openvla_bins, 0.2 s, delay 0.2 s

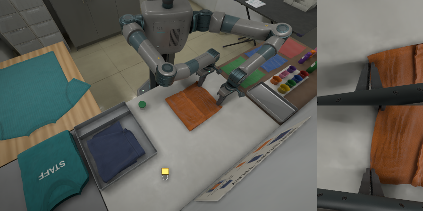R 303 -154 1150, -7 55 83, -83 43 -35, 4. L 411 -17 1066, -7 55 83, -83 43 -35, 6. Base. Camera 1715, 1 -52 -85

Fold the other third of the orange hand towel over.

128 128 128 128 128 128 5 128 128 127 128 128 128 6 128 128 128
